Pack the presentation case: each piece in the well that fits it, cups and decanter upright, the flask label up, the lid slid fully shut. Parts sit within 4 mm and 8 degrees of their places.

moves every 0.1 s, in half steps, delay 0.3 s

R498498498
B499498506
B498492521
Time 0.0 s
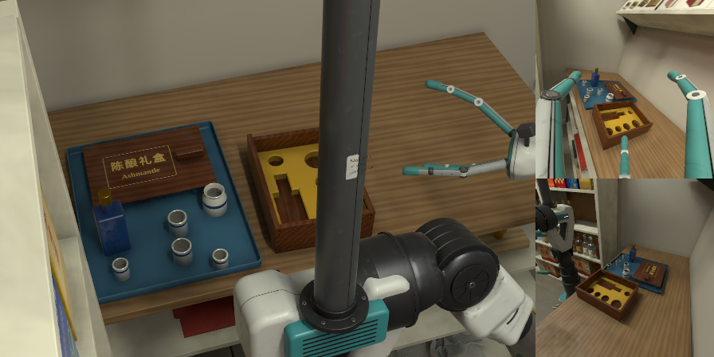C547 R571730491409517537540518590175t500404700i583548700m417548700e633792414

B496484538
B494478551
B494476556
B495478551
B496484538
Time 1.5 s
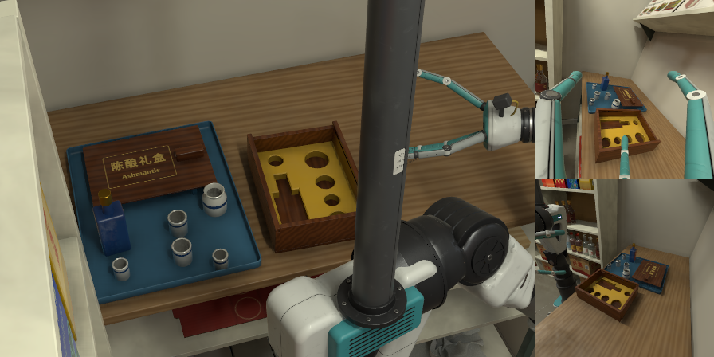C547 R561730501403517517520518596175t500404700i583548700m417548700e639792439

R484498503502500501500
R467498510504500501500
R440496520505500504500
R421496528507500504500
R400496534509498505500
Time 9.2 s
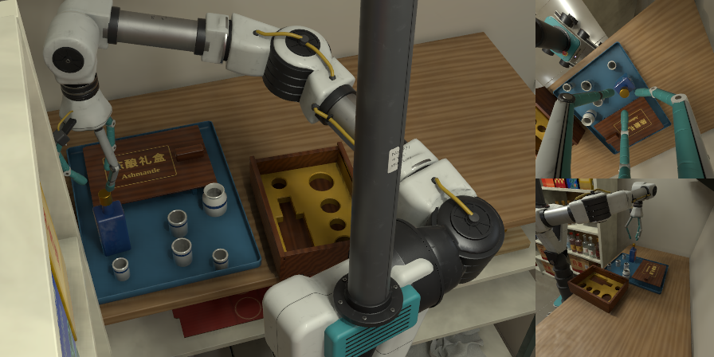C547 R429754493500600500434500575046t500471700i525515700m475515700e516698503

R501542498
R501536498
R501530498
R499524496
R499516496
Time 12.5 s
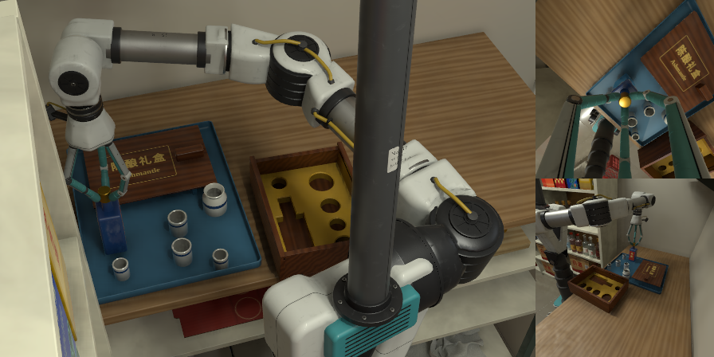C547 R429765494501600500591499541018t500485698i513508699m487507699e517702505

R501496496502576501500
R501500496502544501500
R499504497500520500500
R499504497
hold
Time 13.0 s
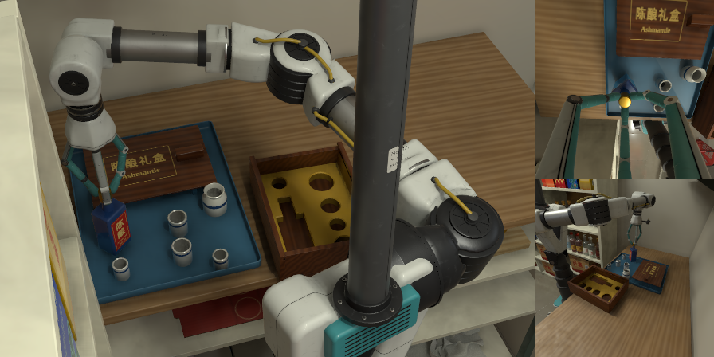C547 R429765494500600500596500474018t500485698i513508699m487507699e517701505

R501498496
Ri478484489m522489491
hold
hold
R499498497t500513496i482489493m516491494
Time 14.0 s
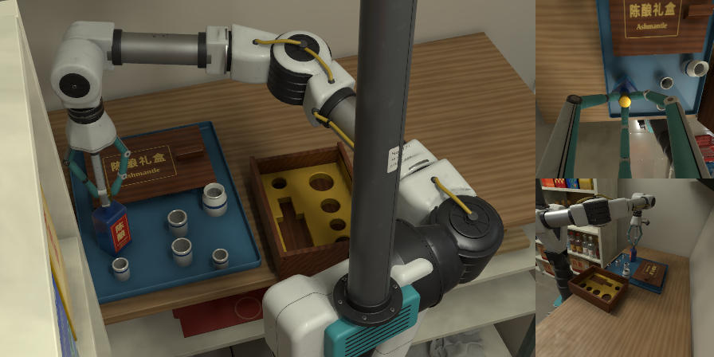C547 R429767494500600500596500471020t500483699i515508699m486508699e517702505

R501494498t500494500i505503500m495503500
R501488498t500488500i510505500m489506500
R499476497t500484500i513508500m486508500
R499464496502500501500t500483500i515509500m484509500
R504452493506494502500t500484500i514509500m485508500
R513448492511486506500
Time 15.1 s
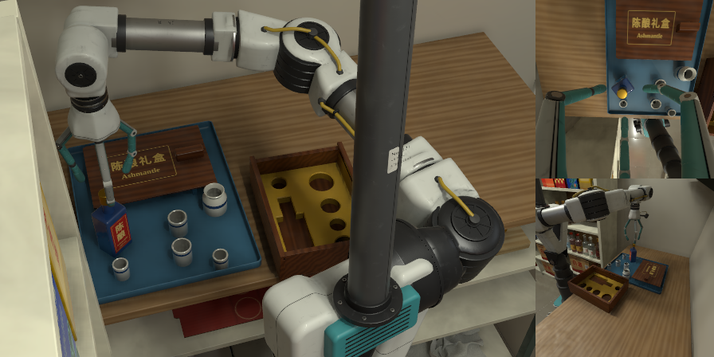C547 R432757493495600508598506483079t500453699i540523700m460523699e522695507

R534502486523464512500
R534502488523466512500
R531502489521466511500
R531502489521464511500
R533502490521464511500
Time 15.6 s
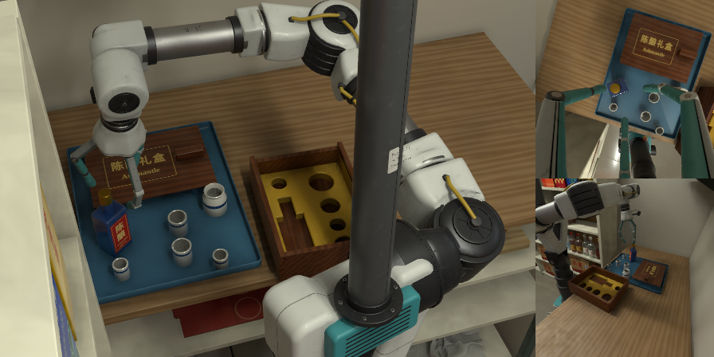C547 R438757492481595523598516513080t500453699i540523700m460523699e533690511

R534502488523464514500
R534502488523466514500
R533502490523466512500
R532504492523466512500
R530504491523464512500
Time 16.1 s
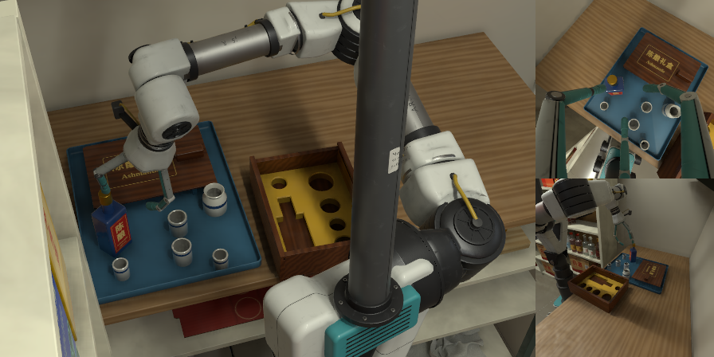C547 R445757491464588532588521542080t500453699i540523700m460523699e545688516

R532504492523464512500
R532502492523464512500
R532504492523464512500
R530508491521464513500
R528516492521466513500
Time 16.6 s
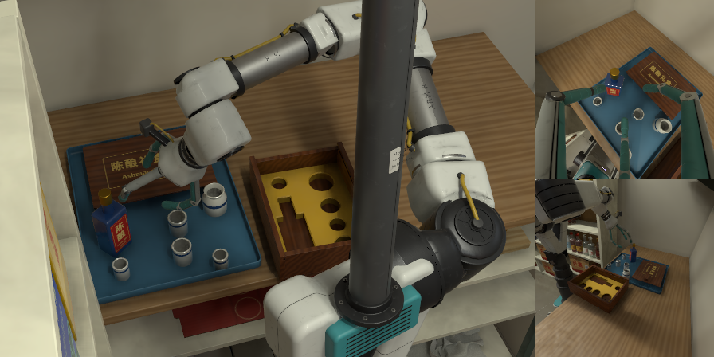C547 R451758490447577535571519568080t500453699i540523700m460523699e558689519

R516540497518472510500e546534513
R502562501515480507500e521540513
R491566501
R489552502
R491530501500498500500
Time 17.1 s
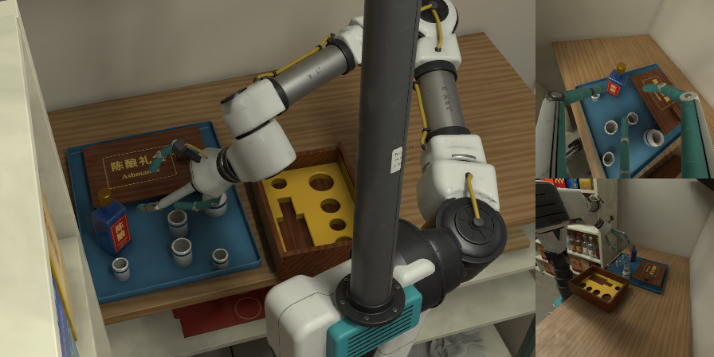C547 R455763489432567531551512585080t500453699i540523700m460523699e570695522

R494516498
hold
hold
hold
hold
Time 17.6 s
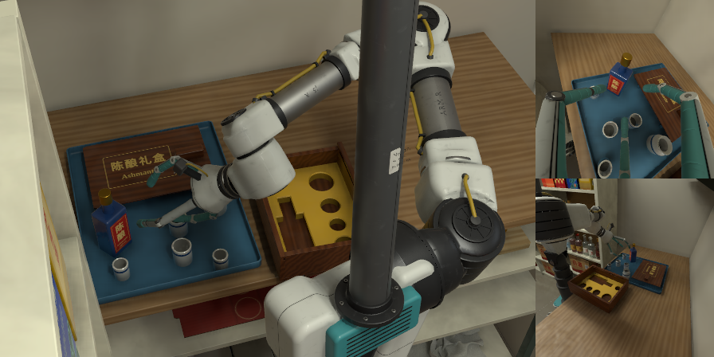C547 R453771490431566530549512586080t500453699i540523700m460523699e568700523

Rt500481500i487493500m512493501
hold
Rt500484500i488493500m512493500
Rt500493501i491494500m509495500
hold
Rt500499500m504498500
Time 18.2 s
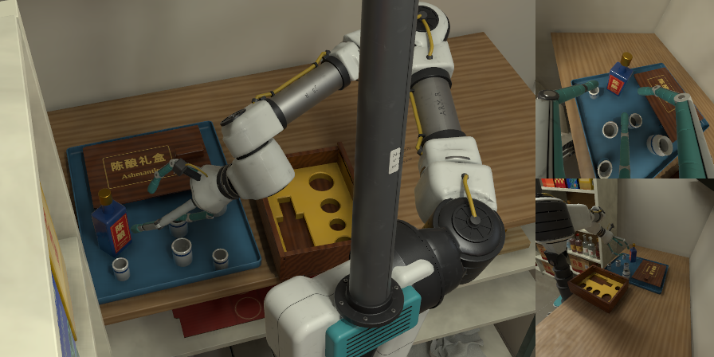C547 R453771490431566530549512586074t500434699i527516700m472516700e568700523

hold
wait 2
R489510503
R478522508
R466534512502502501500
R461540516
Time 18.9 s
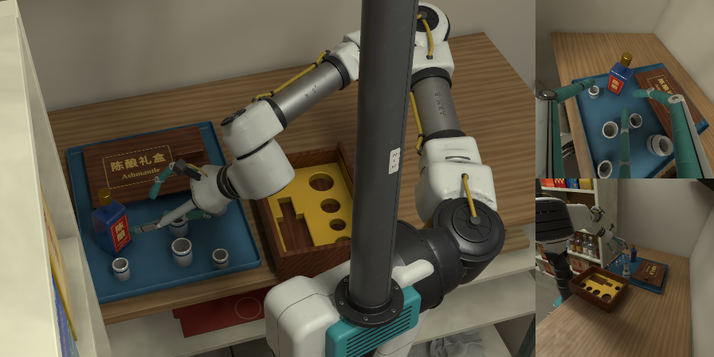C547 R453771490431566530549512586066t500431700i521512700m479512700e568700523

R454544518
R451546519500500500500e470530501
R451544519
R454540516
R464534513
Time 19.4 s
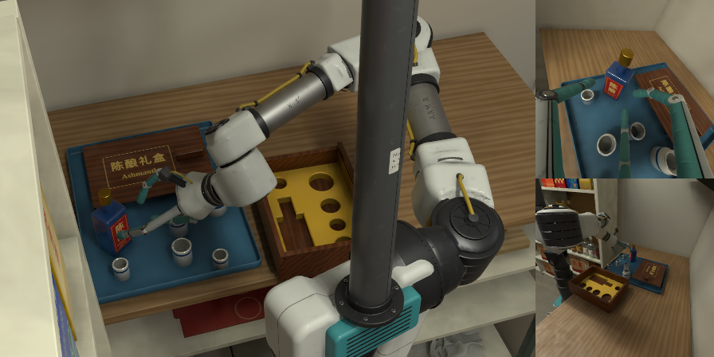C547 R444781495431566531550511586066t500431700i521512700m479512700e561707524

R472526509
hold
hold
R499498497
hold
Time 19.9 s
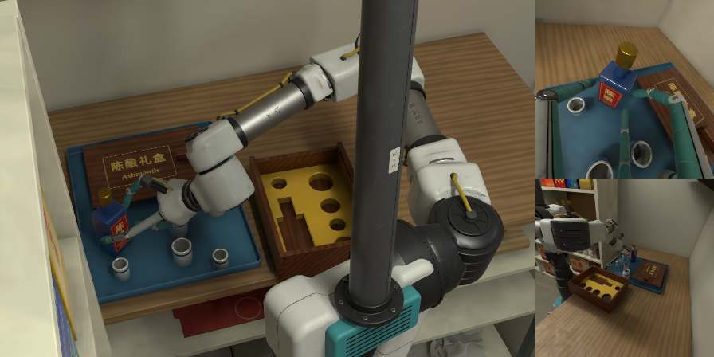C547 R436788498432566531550512586066t500431700i521512700m479512700e555712524

hold
Rt500517500i491495500m509495500
hold
Rt500513500i490495500m510494500
Rt500511499i492495499m509494499
Rt500515499i490494499m510492499
Rt500518499i490492499m510490498
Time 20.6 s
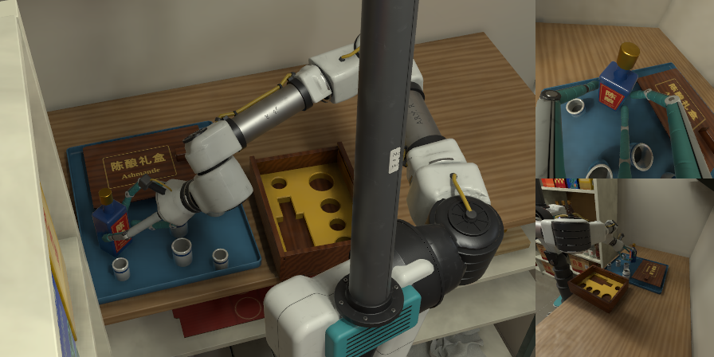C547 R436788498431566531550512586047t500444700i514508700m486509700e555712524

Rt500520499i490490498m511486496
Ri489486495m511483494
Ri490485494m509481493
Ri493484494m509480493
hold
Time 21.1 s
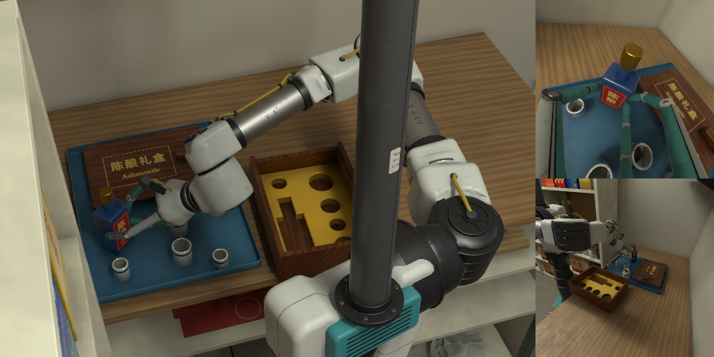C547 R436788498432566531550511586040t500446699i509508702m491509702e555712524

hold
hold
R499484497
R499466496
R503436497498500499500
R511416497495502496500e527440496
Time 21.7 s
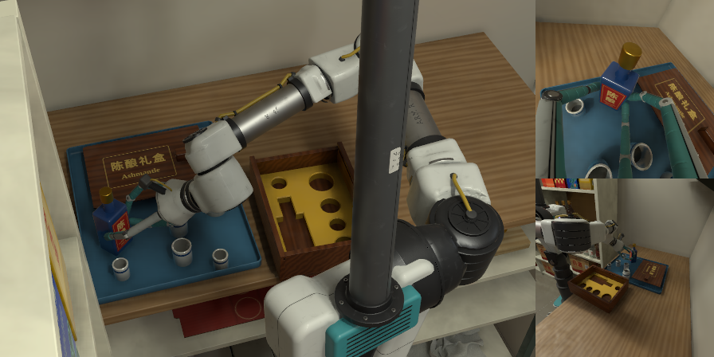C547 R436788498432566531550511586040t500444700i509506701m490507701e555712524

R534410501486506491500
R556422502476512483500
R573438503469514479500
R579450503465514478500
R581460504463516477500
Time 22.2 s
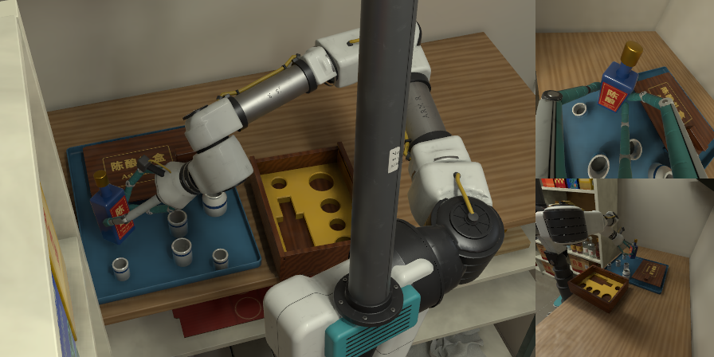C547 R440775498435570529552513584039t500444700i508505701m490507701e561700523

R581464504463516477500
R579470503463516477500
R579474503465514478500
R578478505465514478500
R580484506464514475500
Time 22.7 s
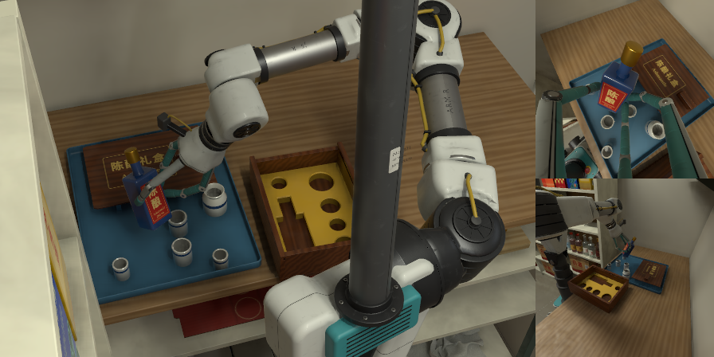C547 R459766499451586515565524572039t500444700i508506701m490507701e576697523

R580490506464516475500e553514499
R578492505464516475500e549514498
R578496505466516476500e550514496
R578498505466514476500
R578502507466514476500
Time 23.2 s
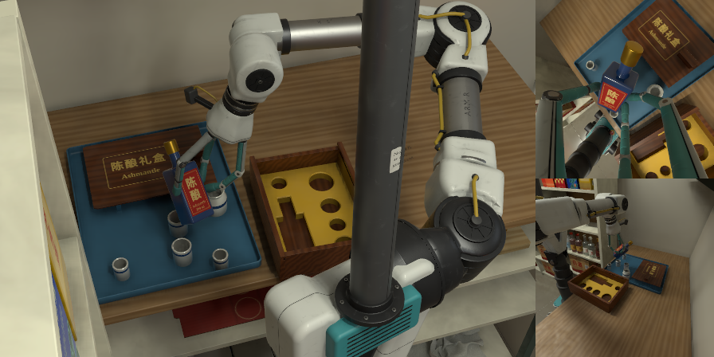C547 R478763499468595495577529556039t500444700i508506701m490507701e588700522

R580504506466516476500
R580508506466516476500
R580512506466516476500
R580516506465514478500
R580518506465514478500
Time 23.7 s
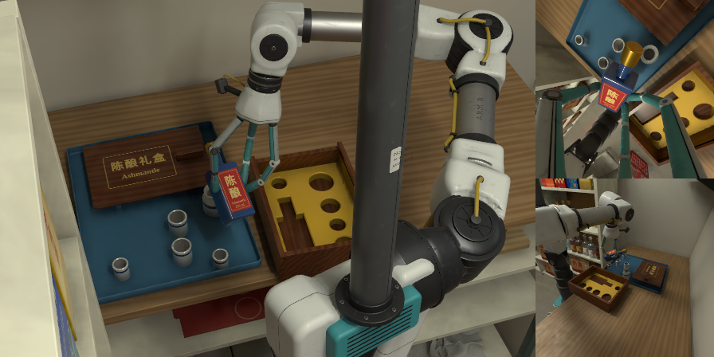C547 R497764499484595472588527539039t500444700i509506701m490507701e598705521

R580520506466514476500e544530489
R578524505466514476500e537526489
R566540505471512480500
R552558503478510484500
R530560499
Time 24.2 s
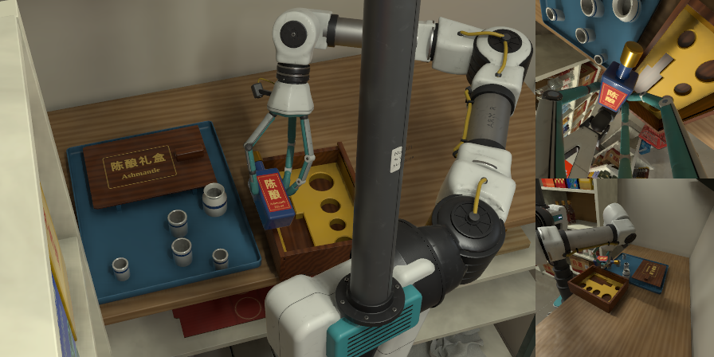C547 R516768499495586449596518522039t500444700i509506701m490507701e607712519

R513548498495502496500
R503526497
R499514497
hold
hold
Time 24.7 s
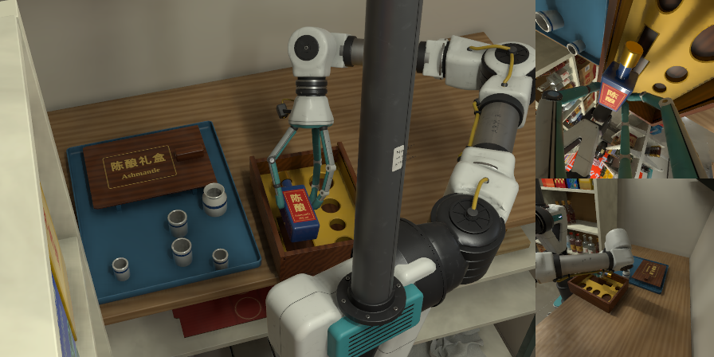C547 R525779499500578438598512515039t500444700i509505701m491507701e611718518

hold
hold
R499506496504502499500
R500514494509504499500
R501522492513504498500
R501522492513504498500
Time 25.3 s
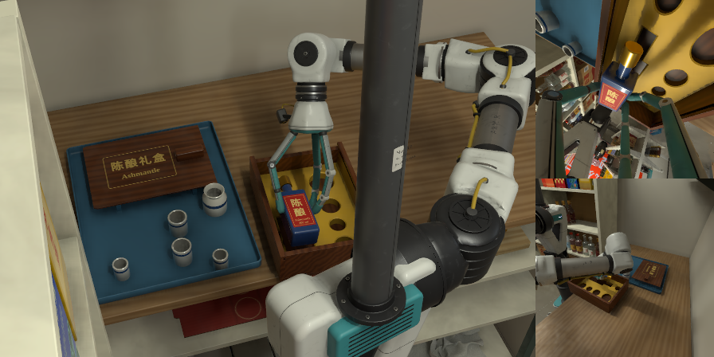C547 R525781499500579438598512515039t500444700i509505701m491507701e611718518

R498522493511504499500
R499522496504502499500
R499520496
R499516496496500499500
R498516499492500499500
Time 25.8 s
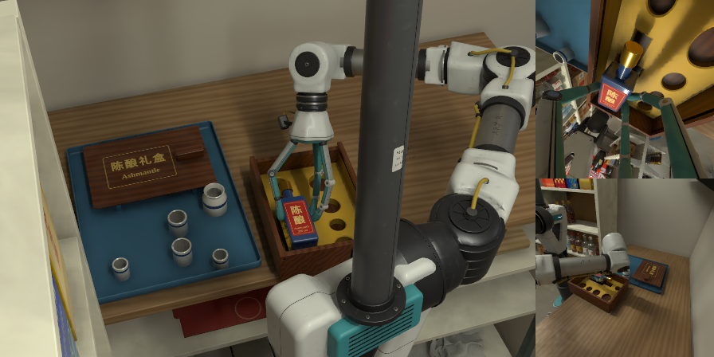C547 R525787499499584445599509513039t500444700i509505701m491507701e612719518

R497518501490500499500e492510504
R499518504490500499500
R497514503490500499500
hold
hold
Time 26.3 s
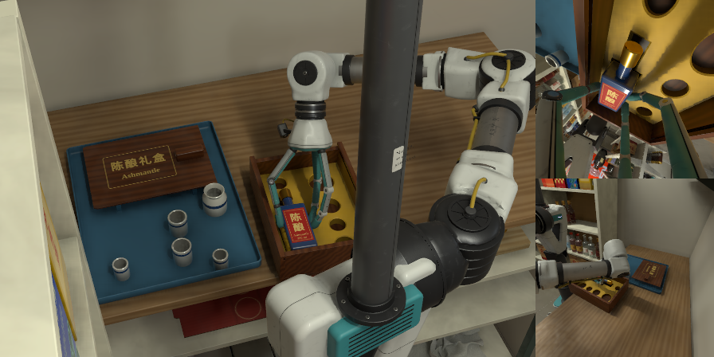C547 R525792499500581441599509512039t500444700i509505701m491507701e610721519

hold
R501498498t500494500i507504500m493504500
Rt500490500i509505500m491505500
Rt500487499i508505499m491506499
R499500497t500493499i505503500m495504500
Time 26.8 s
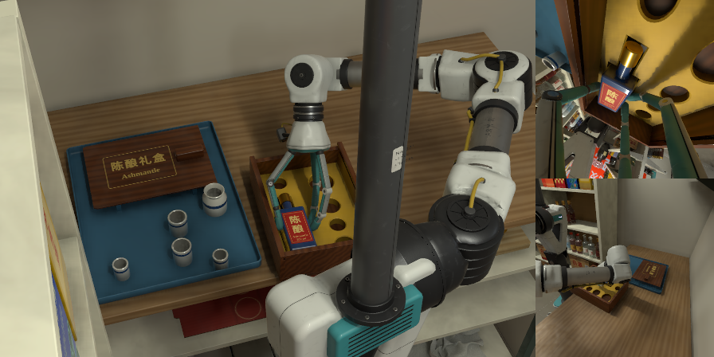C547 R525793499501579438599509512039t500444700i508505701m490506701e609722519

R497498497t500497499i503502501m501500500
Rt500501500i502501503m503498501
R497498497501500498500t500504500i500500503
Rt500506500i500498502
Rt500506501i500497502
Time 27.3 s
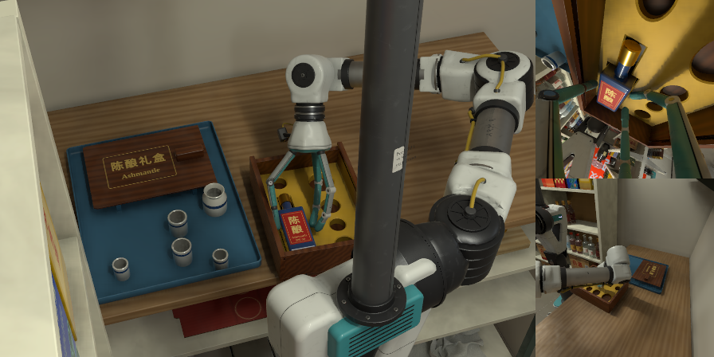C547 R525793499500579438599509512056t500436699i515510700m482511701e609722519

Rt500502501i501497501
Rt500500501i503498499
Rt500499500i505500498
Rt500499499i507504498
Rt500499499i506506498
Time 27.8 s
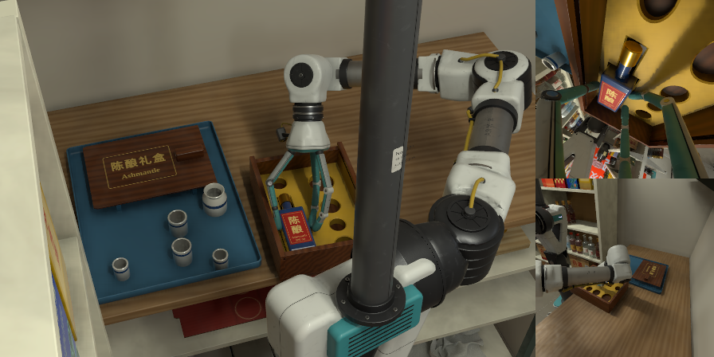C547 R525793499501579438599508512049t500440700i513507702m484510701e609722519

R499488497i505507500
R499474497i502507502
R499454497i497503503
R499444496t500501500i496497501m499500499
R501456496i497495499
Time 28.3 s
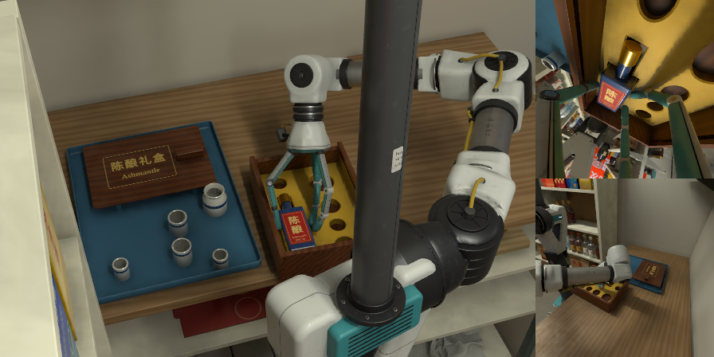C547 R525793499501579438599508512056t500439699i519512699m484510701e609722519

hold
Ri500498499m499500499
hold
R499498497
R499496497t500503500i517510500m485509500
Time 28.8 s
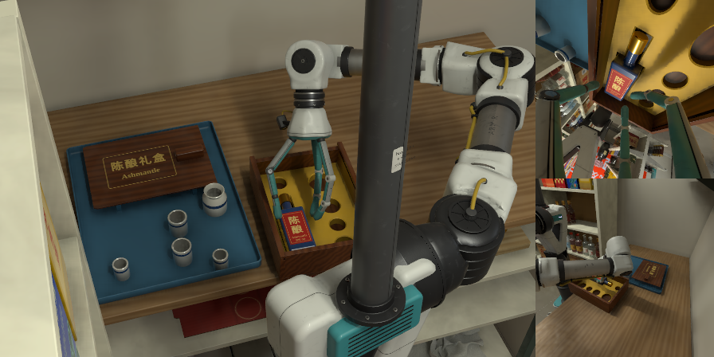C547 R525785499501579438599508512053t500440699i515510700m483510700e610719519

R499482497t500509500m485509500
R496466499502502501500t500512500
R490454499505512504500t500512500
R482452502511522506500t500512500i501500500e530478487
R477462505515532507500t500502500i497498499m503498499e537480483
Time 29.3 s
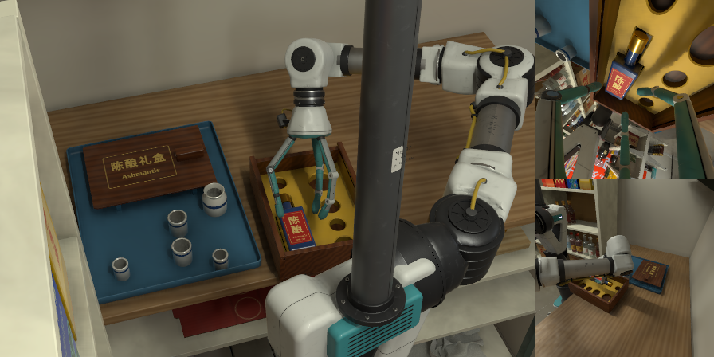C547 R525782499501579438599508512070t500449699i531519700m469518700e610718519

R470472507518536508500t500510498i485491496m515491496e535482482
R468482506518540508500t500504500i501500500m499500500
R466484508520540509500t500509499i496497499m504498499
R468484506520540509500t500499501i509505502m491505502
R466484506520540511500t500499501
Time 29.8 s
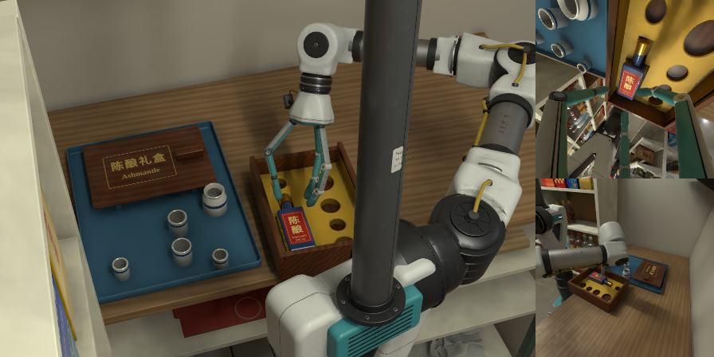C547 R518775502484585449599513490048t500463698i524514698m476513698e616714516

R466484506518542510500
R465484505520542511500
R465484505520540509500
R465486505520540509500
R460486506517542506500
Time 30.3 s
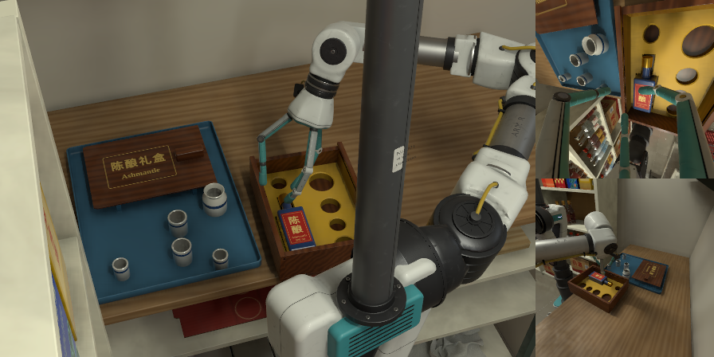C547 R510773505465589471590523463062t500463700i532518700m468518699e623712512

R458490507514542503500e485472508
R451492509512544496500
R447496512510544491500
R446498511505542485500
R443500513499542483500
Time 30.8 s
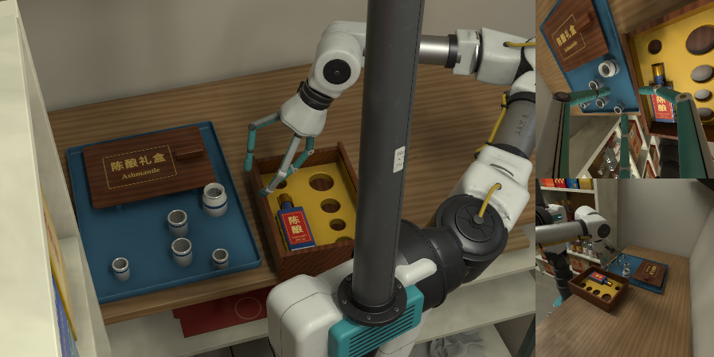C547 R501771509457590495573532440062t500463700i532518700m468518699e620707513

R442502514498542480500
R442504514496542480500
R442502516496540480500
R442502516496540480500
R446504516498538480500e399468504
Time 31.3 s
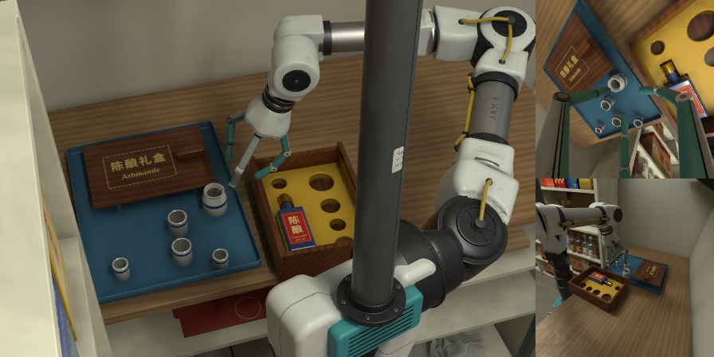C547 R489772514470595507554523419062t500463700i532518700m468518699e598697520

R452508511498534482500
R466516508500524487500
R480524504500514494500
R493524502501506498500
R498516499500504500500
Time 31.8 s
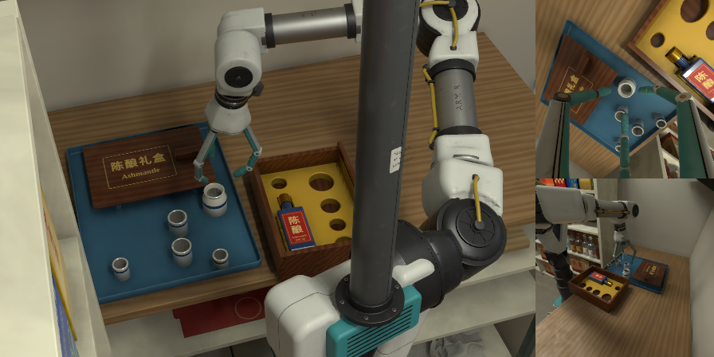C547 R479774518486599511532514406062t500463700i532518700m468518699e576691521

hold
hold
hold
R499508497
R497522497
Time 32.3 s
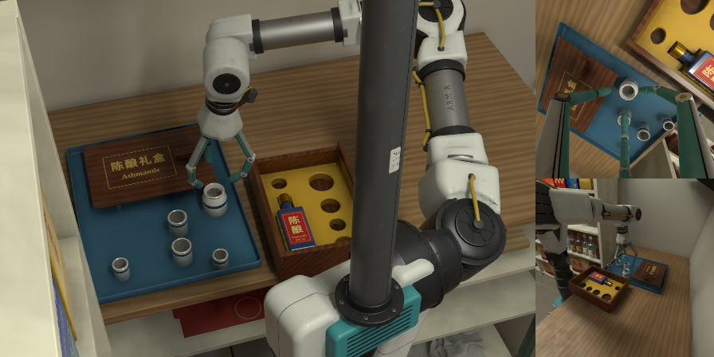C547 R478778518488599511529514405062t500463700i532518700m468518699e574693522

R497536497
R497542495
R499546496
R499546496
R499544497
R499540497
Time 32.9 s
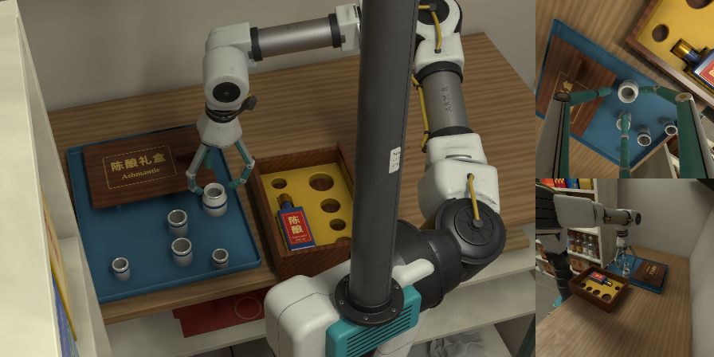C547 R478784518488599511529514405062t500463700i532518700m468518699e573696523

R499532497
R499524497
R499514497
hold
hold
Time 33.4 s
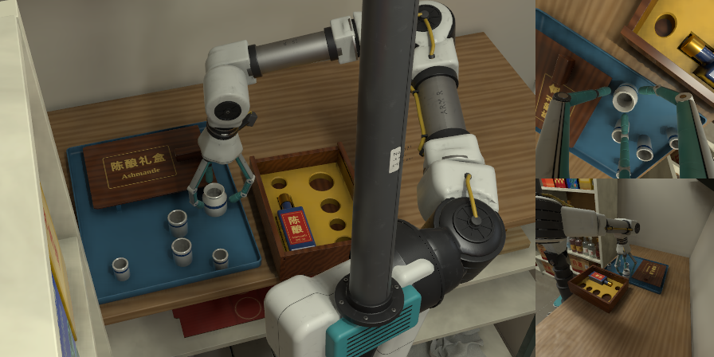C547 R478793518488599511529514405062t500463700i532518700m468518699e571700524

hold
R499500496t500505500i495497500m505497500
Ri491495500m509495500
Rt500505500i495498500m504498500
Rt500506500i495498500m504498500
Rt500503499i496498499m504498499
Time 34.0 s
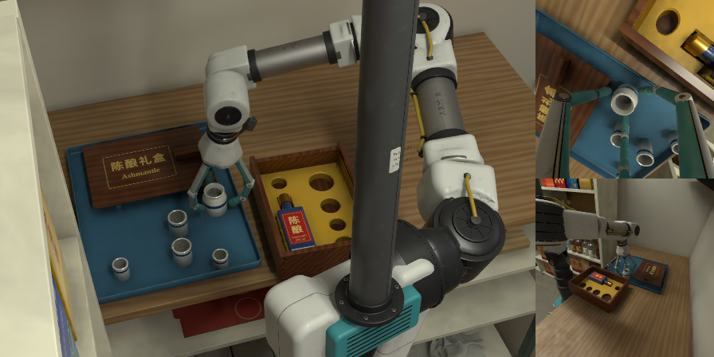C547 R478795518488599511529514405052t500467700i528516700m472516700e571701524

R501496498t500507498i490494497m511494497
R501484498t500512496i484490495m517490495
R499464497t500514497i482489495m518490495
R499436497t500513497m517490495
R503414499
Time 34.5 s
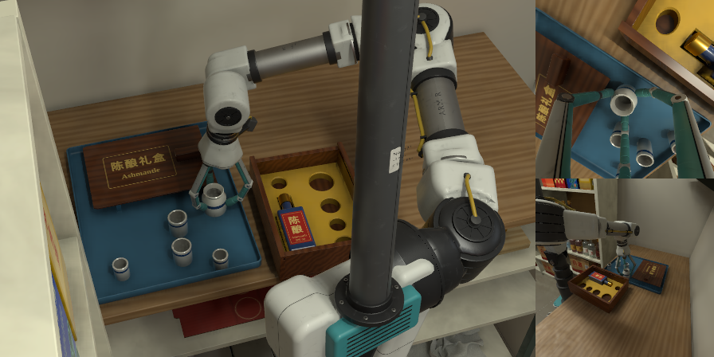C547 R478795518488599511529514405044t500471699i524514699m476514699e571701524

R518400502501506498500e530450487
R542398508501512498500m517489495
R575426517499524497500
R602458522498532499500
R619484529496538499500
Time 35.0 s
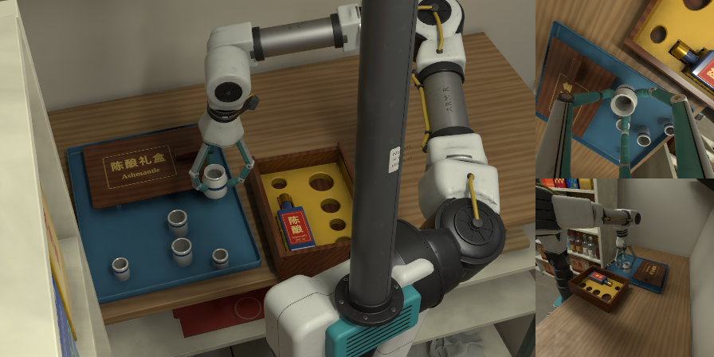C547 R481777519488599512526514405043t500471699i524514699m476514699e576692521

R623494529496540499500
R623496529497540497500e611514476
R623498529499540497500e611516470
R621500528499540497500e606522466
R619506527497538497500e605530464
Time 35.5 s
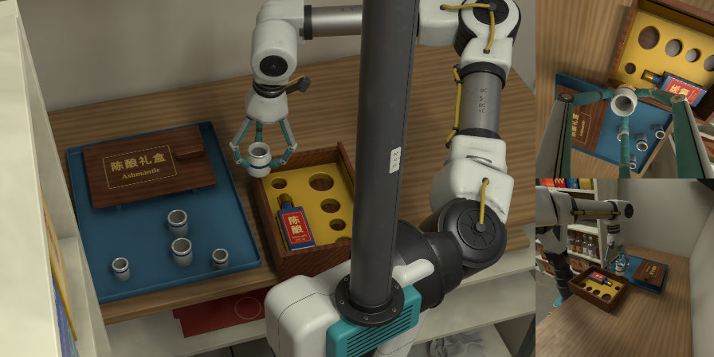C547 R506772525492599512499512401043t500471699i524514699m476514699e600693518

R600528523497532497500
R575550517499524497500
R542556508499514497500
R518546502
R503528499501502498500
